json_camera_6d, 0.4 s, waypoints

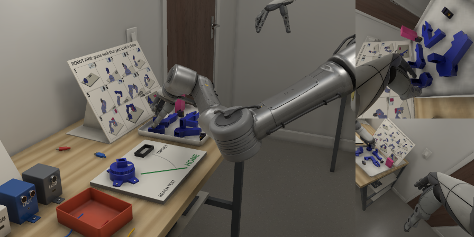R 400 -370 1618, 0 93 36, -98 -8 19, 104, tips 9 -10 133, 25 112 135, 6 113 135, -11 113 131. L -77 12 1348, -50 80 32, -2 37 -93, 18, tips 15 -27 134, 17 -74 136, 7 -47 81, -11 -44 71. Camera 545, 0 -93 -36
{"right": {"position": [0.400, -0.370, 1.618], "rotation": [-0.210, 0.356, -0.911, -0.978, -0.079, 0.194], "gripper": 0.104, "thumb": [0.009, -0.010, 0.133], "index": [0.025, 0.112, 0.135], "middle": [0.006, 0.113, 0.135], "ring": [-0.011, 0.113, 0.131]}, "left": {"position": [-0.077, 0.012, 1.348], "rotation": [0.865, 0.472, 0.169, -0.017, 0.365, -0.931], "gripper": 0.018, "thumb": [0.015, -0.027, 0.134], "index": [0.017, -0.074, 0.136], "middle": [0.007, -0.047, 0.081], "ring": [-0.011, -0.044, 0.071]}}

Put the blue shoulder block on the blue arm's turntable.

{"right": {"position": [0.399, -0.370, 1.618], "rotation": [-0.210, 0.355, -0.911, -0.978, -0.079, 0.194], "gripper": 0.104, "thumb": [0.009, -0.010, 0.133], "index": [0.025, 0.112, 0.135], "middle": [0.007, 0.113, 0.135], "ring": [-0.011, 0.113, 0.131]}, "left": {"position": [-0.077, 0.012, 1.348], "rotation": [0.865, 0.472, 0.169, -0.017, 0.365, -0.931], "gripper": 0.007, "thumb": [0.016, -0.033, 0.134], "index": [0.017, -0.065, 0.136], "middle": [0.007, -0.047, 0.080], "ring": [-0.011, -0.044, 0.072]}}
